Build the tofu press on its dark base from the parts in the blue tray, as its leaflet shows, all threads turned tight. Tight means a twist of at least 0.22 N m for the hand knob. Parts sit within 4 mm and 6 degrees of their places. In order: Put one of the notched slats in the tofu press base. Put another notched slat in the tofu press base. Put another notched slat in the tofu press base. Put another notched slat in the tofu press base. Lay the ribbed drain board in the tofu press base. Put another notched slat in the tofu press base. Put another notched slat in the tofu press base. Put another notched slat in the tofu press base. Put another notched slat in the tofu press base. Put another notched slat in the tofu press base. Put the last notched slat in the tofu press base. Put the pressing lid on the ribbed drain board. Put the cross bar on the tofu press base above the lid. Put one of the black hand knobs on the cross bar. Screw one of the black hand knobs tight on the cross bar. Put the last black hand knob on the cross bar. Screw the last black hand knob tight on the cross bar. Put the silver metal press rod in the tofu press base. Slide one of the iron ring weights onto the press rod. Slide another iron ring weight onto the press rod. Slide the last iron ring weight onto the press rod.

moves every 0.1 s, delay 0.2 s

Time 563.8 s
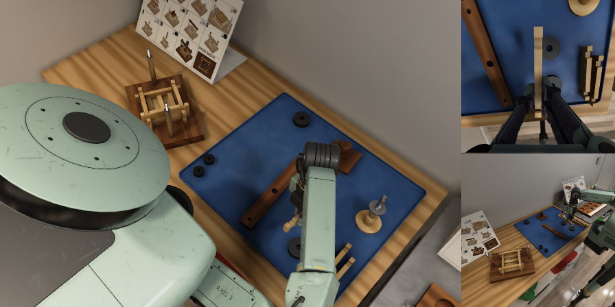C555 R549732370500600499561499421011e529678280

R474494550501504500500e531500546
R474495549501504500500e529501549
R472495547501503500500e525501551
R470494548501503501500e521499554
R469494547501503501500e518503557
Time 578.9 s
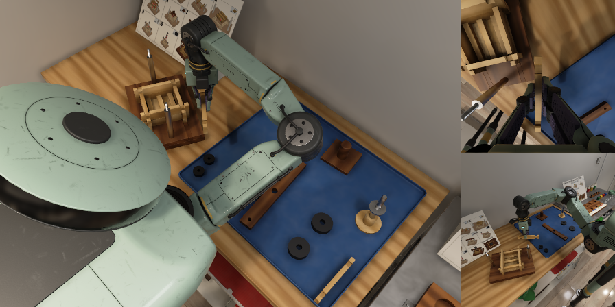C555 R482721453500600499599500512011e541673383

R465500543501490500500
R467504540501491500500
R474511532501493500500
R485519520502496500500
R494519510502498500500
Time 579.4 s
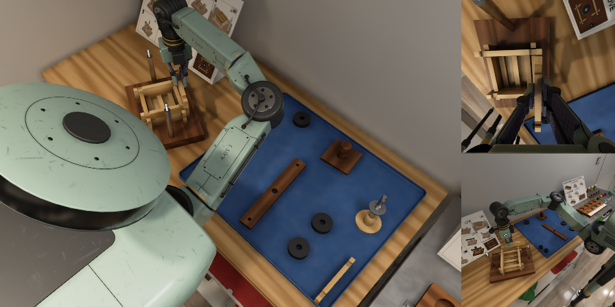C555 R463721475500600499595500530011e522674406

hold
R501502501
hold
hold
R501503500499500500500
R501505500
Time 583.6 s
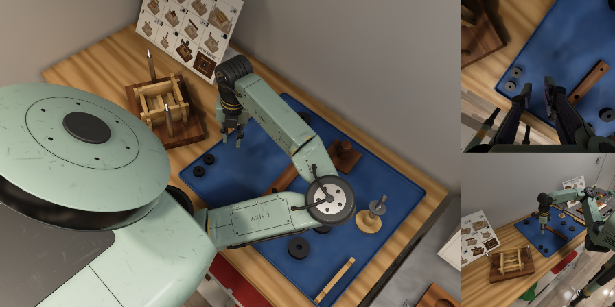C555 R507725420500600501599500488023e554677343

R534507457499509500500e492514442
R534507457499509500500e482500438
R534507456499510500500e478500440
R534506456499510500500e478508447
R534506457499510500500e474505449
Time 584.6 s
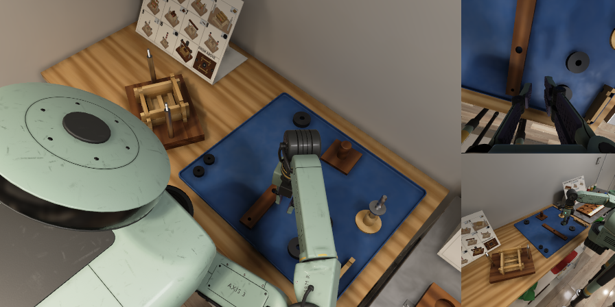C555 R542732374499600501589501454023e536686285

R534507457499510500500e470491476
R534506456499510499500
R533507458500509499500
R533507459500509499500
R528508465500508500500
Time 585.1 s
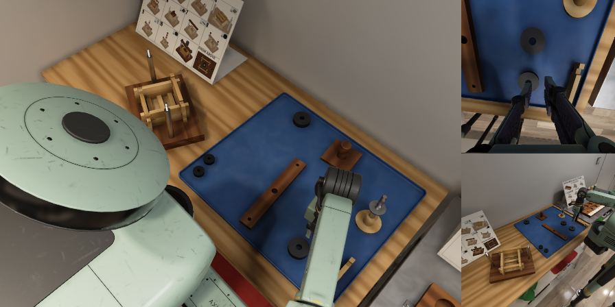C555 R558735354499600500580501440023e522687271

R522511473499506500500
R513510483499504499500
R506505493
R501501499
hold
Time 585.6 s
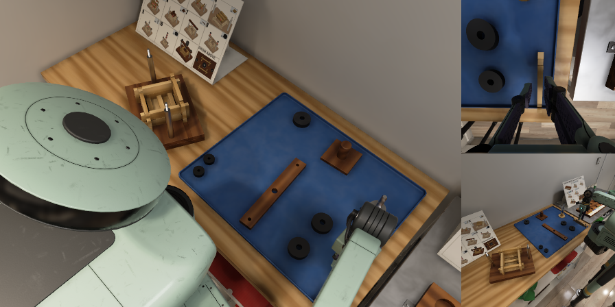C555 R573741335499600500571501429023e516692266

hold
R500507501
R500513501
R500519501
R500521500
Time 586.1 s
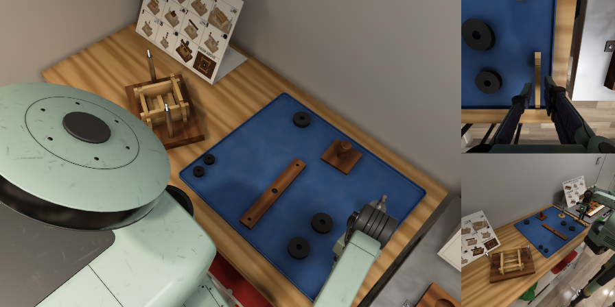C555 R573742334500600500571500429023e516692265

R500519500
R500512500
R500506500
hold
hold
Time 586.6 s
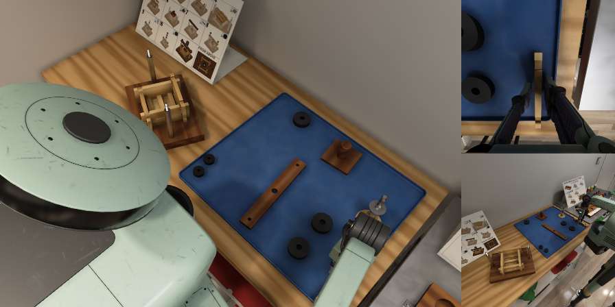C555 R574751335500600500571500429023e516696265

hold
R499500500500500500477
hold
R500500500
hold
hold
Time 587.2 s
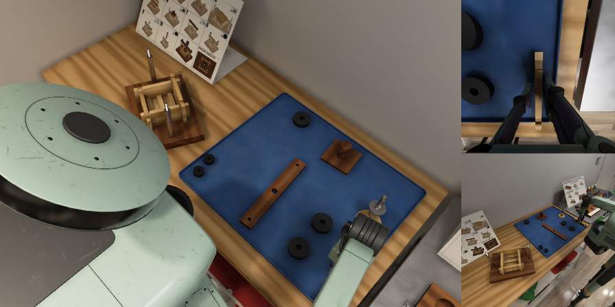C555 R573752335500600500571500429016e516697265

hold
hold
hold
R500491501
R499476502500499500500
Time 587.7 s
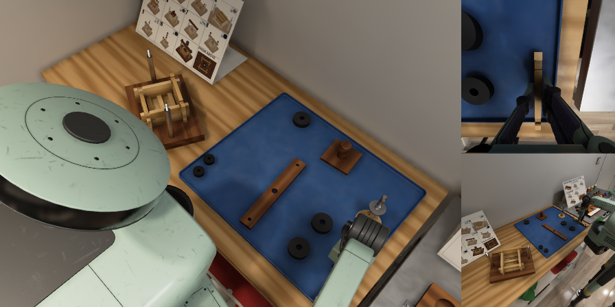C555 R573752335500600500571500429011e516697265

R493467509500498500500
R485469521500496500500
R477476533500493500500
R471481541500492501500
R469485543500491501500
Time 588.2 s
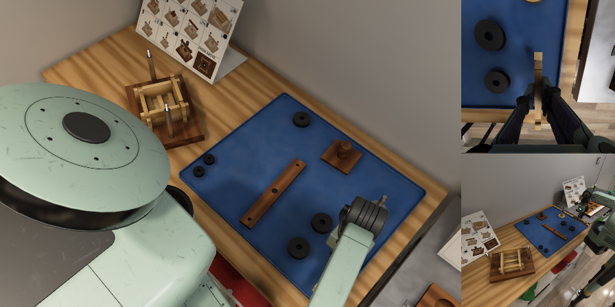C555 R569739341500600500574500432011e517691266

R468485544500491501500
R466485545500491501500
R466486543501491501500
R466486543501491500500
R465485543501491500500
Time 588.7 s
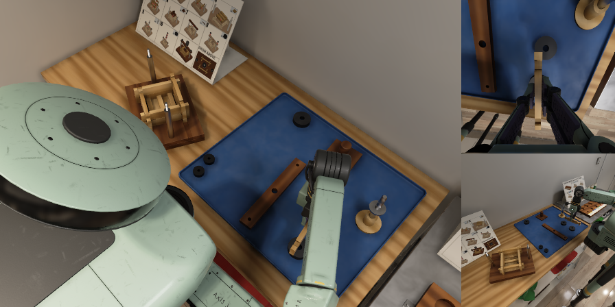C555 R552731363500600499584499445011e526682276

R464485543500491501500
R463485542500491501500
R463485542501491501500e521486542
R463485542501491500500e526497548
R463486541501491501500e523497551
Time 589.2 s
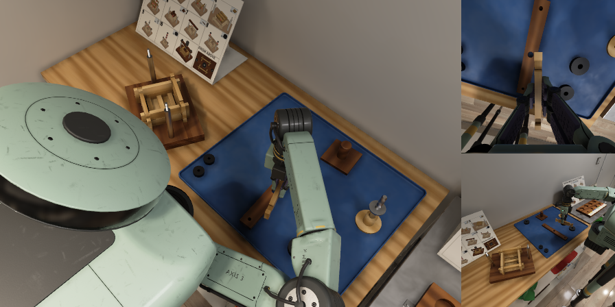C555 R534723385500600499591499459011e537672293

R462485540501491501500e521497555
R462485539500491500500e518497557
R462485539500491500500e511493559
R461486538500491501500e508497562
R460485537501491501500e502496560
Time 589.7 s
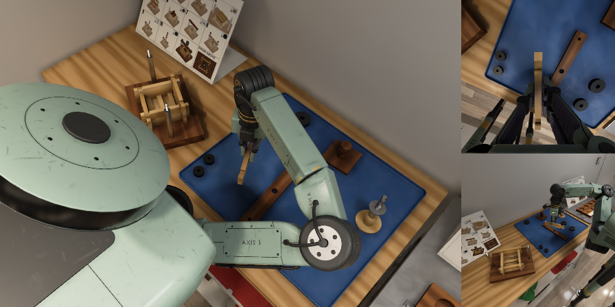C555 R514715406500600499597499475011e548669321

R460485537501491500500e498498562
R459485538501490500500e493499564
R459486536501491500500e487495558
R458485536501491500500e481491555
R458485535501491500500e479498557
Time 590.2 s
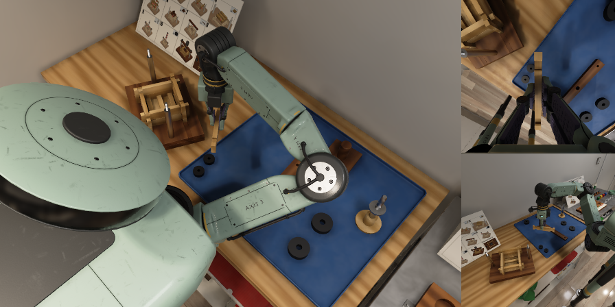C555 R493707426500600499600500492011e548667354

R458485535501491501500e476501555
R458486534500491501500e471496549
R456486534501491500500
R455489534501490500500
R455494534501490500500
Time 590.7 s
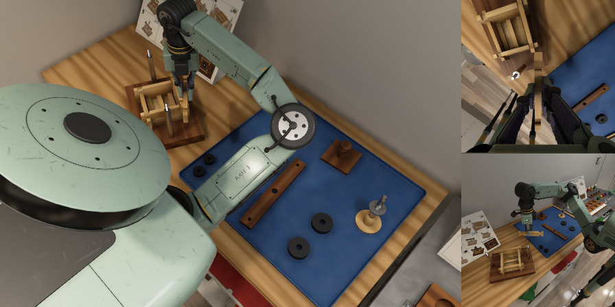C555 R471699444500600499600500508011e536665383

R456503532501491500500
R458513530501492500500
R462525527501492501500
R468537523501494501500
R474546519501495501500
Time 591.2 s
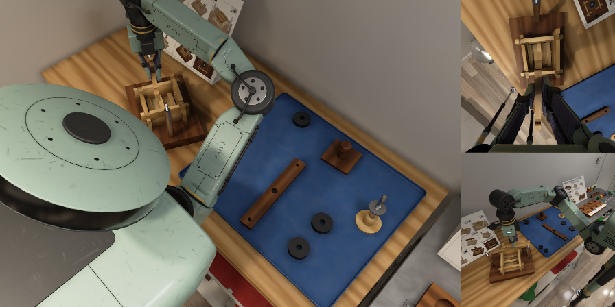C555 R447700460501600499597499524011e516662403

R478547516501495500500
R484544512501496500500
R490538507
R497525502
R500511500
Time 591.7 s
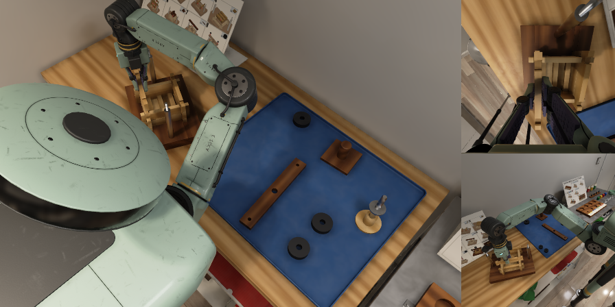C555 R435723468501600499595499533011e507672415

R501503500
hold
hold
R501502500500500501500
R501504500
R501506500
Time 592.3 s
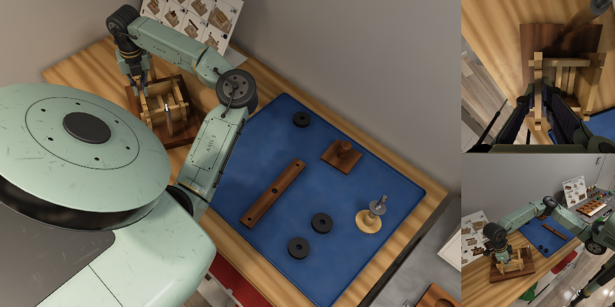C555 R435727469501600500595500532011e508675416

R500507499
R500507499
R500506500
R500506500
R500506500
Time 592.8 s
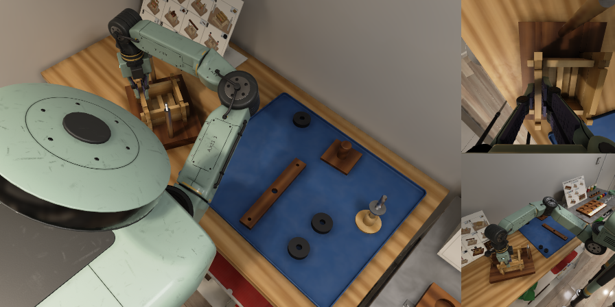C555 R435731469500600500595500532011e509677416

R500504500
R500502500
hold
hold
hold
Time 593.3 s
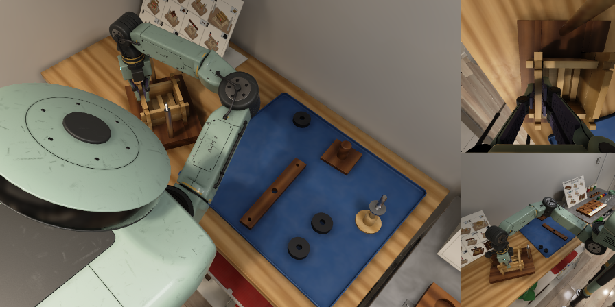C555 R435733469500600500595500532011e509678416

hold
R500500500500500500537
hold
hold
hold
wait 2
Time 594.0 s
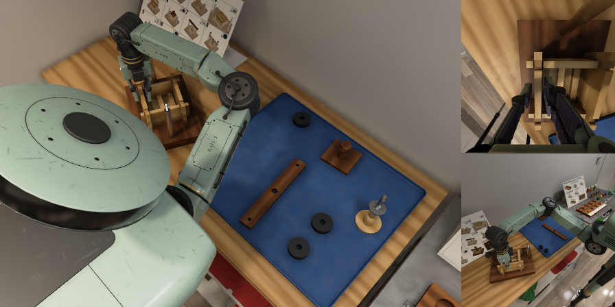C555 R435733469500600500595500533027e509678416

hold
hold
R500492500
R501477500
R506469499500499500500
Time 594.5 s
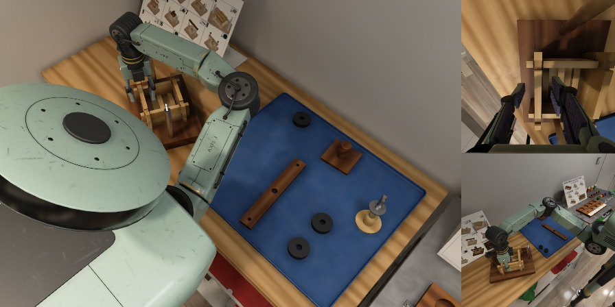C555 R435733469500600500595500532048e509678416

R516471497500498500500
R531480496500497500500e520496487
R544490495500496500500
R552498493500495500500
R555501491500494499500
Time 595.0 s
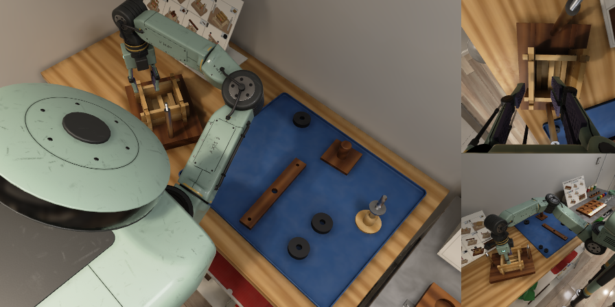C555 R442720468500600500594500535048e512673412

R554500491500494499500
R554500491499495500500
R555500491499495500500
R554501490499495499500
R553502489500494499500
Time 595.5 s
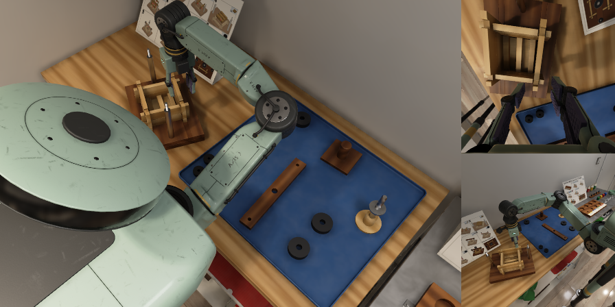C555 R470720463499600500590500544048e531675398

R554503489500494500500
R554505488499495500500
R554505488499495499500
R553504488500494499500
R554504487500494499500e514503469
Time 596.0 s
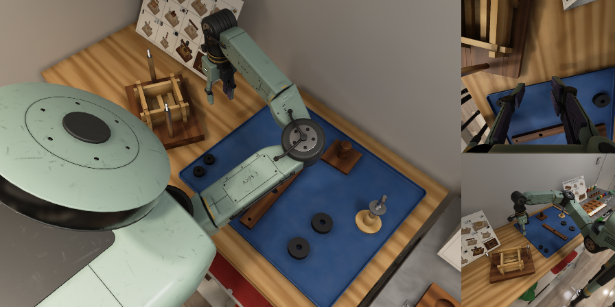C555 R498721458499600500585501553048e545680382

R554505486500495500500e511497468
R554504486500495500500e510499470
R554504486500495499500
R553505485499494499500
R553505485499494499500
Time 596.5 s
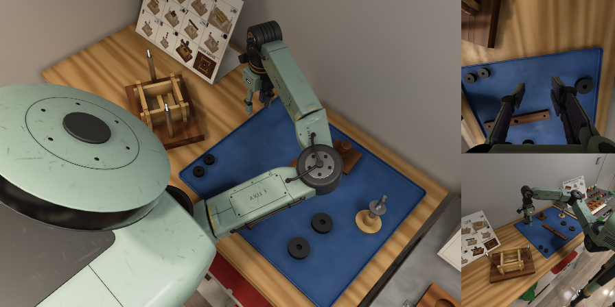C555 R526723451499600500579501561048e552682366

R552504484500495500500
R553505483500495500500e502494478
R552505483500495499500e501492481
R552503483500495499500e502500485
R552504483500494499500e503505489
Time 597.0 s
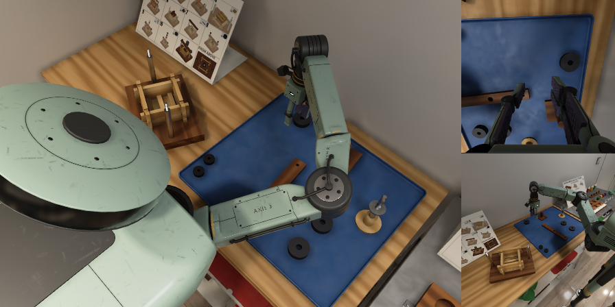C555 R554726443499600500573501569048e555684354

R552505482500494499500
R550505482500495499500
R543507484500496500500
R534509488500496499500
R521508493
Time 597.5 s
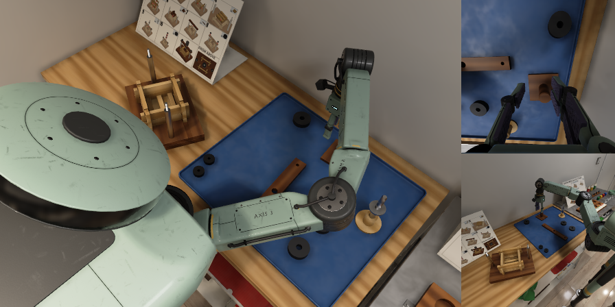C555 R581728434499600500566501576048e556685349

R509503497500499499500
R502501499
hold
hold
hold
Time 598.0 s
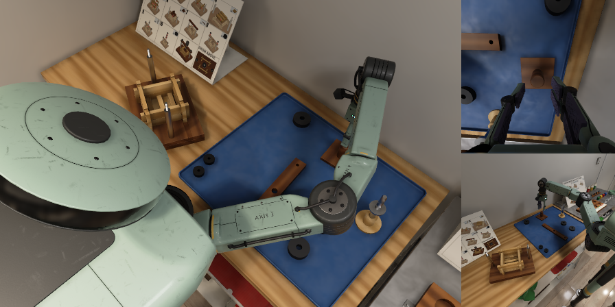C555 R591731430500600500563500578048e557687348

R499507500
R499515500
R499522499
R499523500
R499520500
R500514500
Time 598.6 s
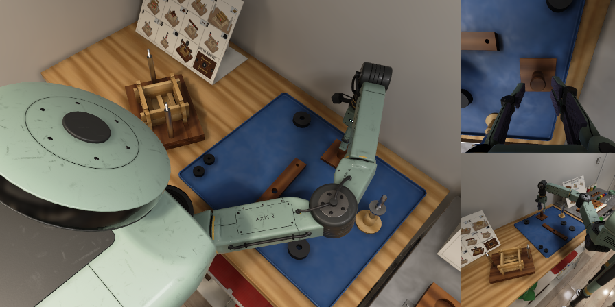C555 R591736430500600500563500578048e557690347

R501507500
hold
R500500500
hold
R500500500500500500469
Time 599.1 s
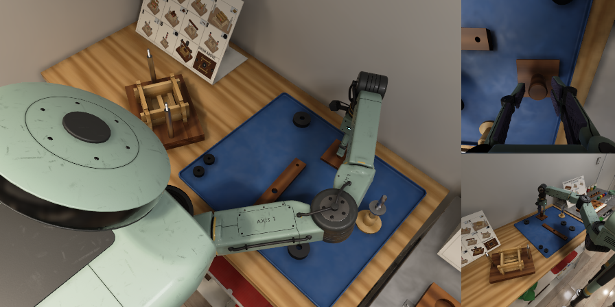C555 R591743430500600500563500578048e558693346

hold
hold
hold
hold
hold
hold
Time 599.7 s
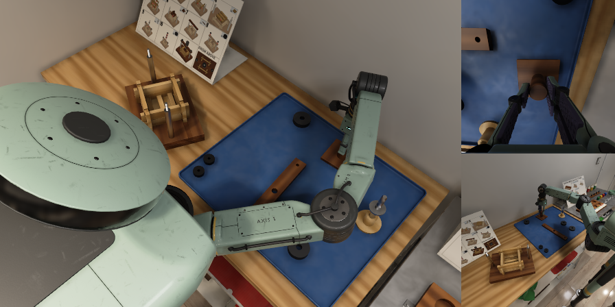C555 R591743430500600500563500578031e558693346

hold
R499497500
R498484500
R496471502
R486466509500502500500
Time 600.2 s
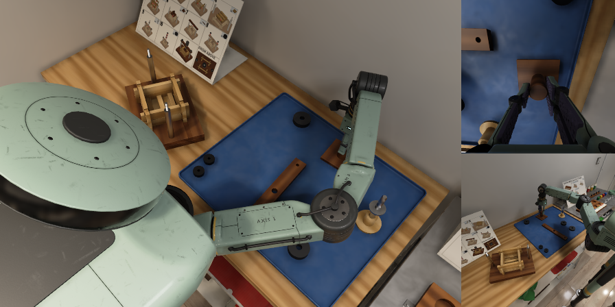C555 R590742430500600500563500578030e558693346

R473471516500504500500
R462480522500505500500
R455486525500505500500
R451488526500505500500
R450488524500506501500
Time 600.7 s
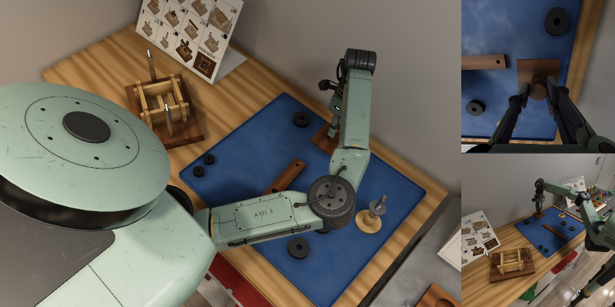C555 R578728437500600500567500574030e556685350

R450488523500506501500
R450488522500506501500
R450489521500506500500
R448488521500506500500
R449488519500506500500
